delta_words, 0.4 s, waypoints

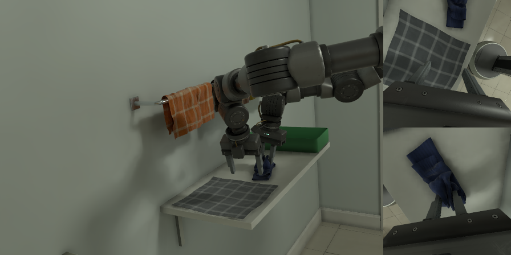R 215 481 1388, -17 98 12, -81 -21 55, 27. L 118 428 1161, 14 94 30, 92 0 -40, 76. Base. Camera 1339, -3 23 97, 99 12 0

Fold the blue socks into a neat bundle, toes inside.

R right 1 close 18 L right 0 B500500500
